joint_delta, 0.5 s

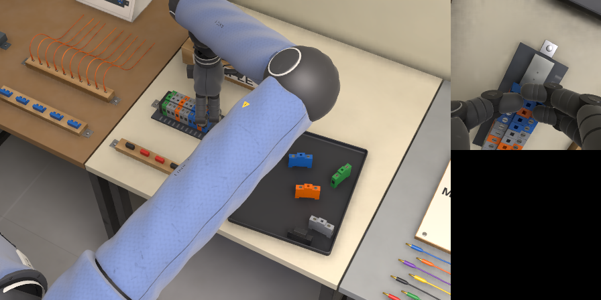R joints 111 5 -114 93 -69 22 -43, 737 121 869, -3 -4 -100, -76 -64 5, 3, tips 0 -15 158, 15 3 158, -15 19 160. Torso joints 574. Base. Camera 27 -706 2181, 40 44 -80, 72 -69 -2

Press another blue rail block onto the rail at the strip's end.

R502499501499497502499497t500506497i500500500m500490498 T499 B500500500
